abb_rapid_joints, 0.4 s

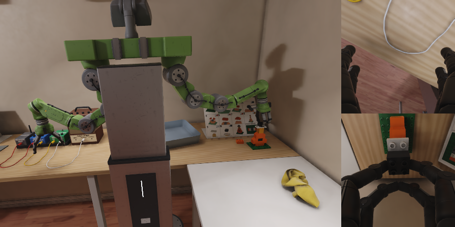R joints 77 34 29 46 137 120 61, 207 -794 171, 1 -20 -98, 100 1 1, 24, tips 18 -19 145, 18 21 146, -18 5 140, -18 -5 140. L joints 79 -21 66 70 65 -154 108, 155 568 135, 0 0 -100, 51 -86 0, 126, tips 18 74 147, 18 -74 147, -18 -74 147, -18 74 147. Torso joints 752. Base. Camera -912 -101 673, 94 -6 -33, -8 -100 -4
T_ROB_R: MoveAbsJ [77.3,33.8,28.7,46.3,137.2,120.1,60.5], vmax, fine, tool0;
T_ROB_R: g_MoveTo 24.3;
T_ROB_R: Set_thumb [17.9,-18.9,145.4];
T_ROB_R: Set_index [18.4,21.5,145.7];
T_ROB_R: Set_middle [-18.4,4.8,140.3];
T_ROB_R: Set_ring [-18.4,-4.7,140.3];
T_ROB_L: MoveAbsJ [78.6,-20.6,66.2,69.7,65.4,-154.4,107.6], vmax, fine, tool0;
T_ROB_L: g_MoveTo 126.1;
T_ROB_L: Set_thumb [18.4,74.0,146.6];
T_ROB_L: Set_index [18.4,-74.1,146.5];
T_ROB_L: Set_middle [-18.4,-74.1,146.5];
T_ROB_L: Set_ring [-18.4,74.1,146.5];
Set_torso [752.5];
Set_base [0.0,0.0,0.0];

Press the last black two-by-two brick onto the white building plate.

T_ROB_R: MoveAbsJ [77.3,33.8,27.6,46.2,138.0,118.7,61.5], vmax, fine, tool0;
T_ROB_R: g_MoveTo 9.8;
T_ROB_R: Set_thumb [18.1,14.6,127.5];
T_ROB_R: Set_index [17.4,-26.6,114.7];
T_ROB_R: Set_middle [-18.4,-23.3,120.3];
T_ROB_R: Set_ring [-18.4,24.2,120.3];
T_ROB_L: MoveAbsJ [78.5,-20.9,66.5,69.7,65.5,-154.6,107.8], vmax, fine, tool0;
Set_base [0.1,0.0,0.0];
